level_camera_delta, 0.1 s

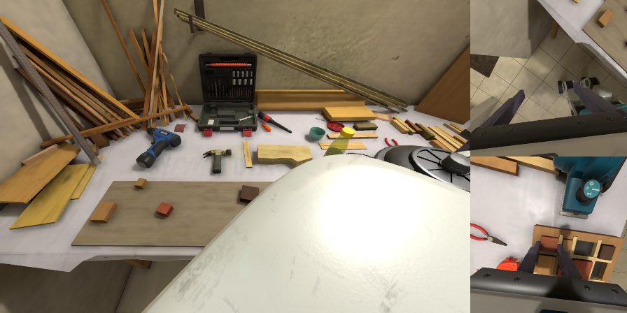R 698 409 317, 0 100 0, 0 0 -100, 44. L -415 236 -144, 0 100 1, 68 0 73, 128. Base. Camera 461, 0 71 70, 100 0 0

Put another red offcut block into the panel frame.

R500485501500500500515 L500500500 B500500500
